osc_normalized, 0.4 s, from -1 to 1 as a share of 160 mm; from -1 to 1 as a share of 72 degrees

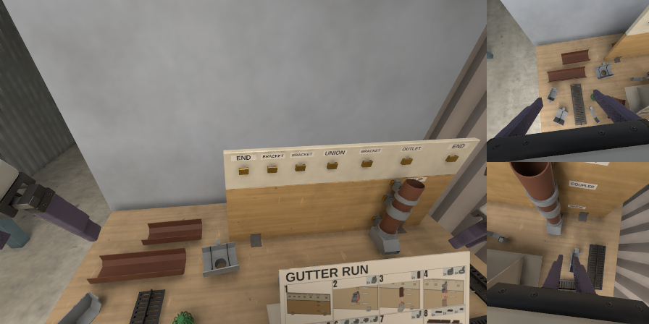R 421 -633 188, 21 0 -98, -2 -100 0, 25. L 388 280 392, 34 0 -94, 0 -100 0, 128. Base. Camera 158 -10 659, 83 -9 -54, -11 -99 0

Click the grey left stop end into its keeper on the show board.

[-0.167, -0.112, -0.442, 0.000, 0.000, -0.006, 0.60, 0.000, 0.000, 0.000, 0.000, 0.000, 0.000, -1.00, 0.000, 0.000, 0.000]
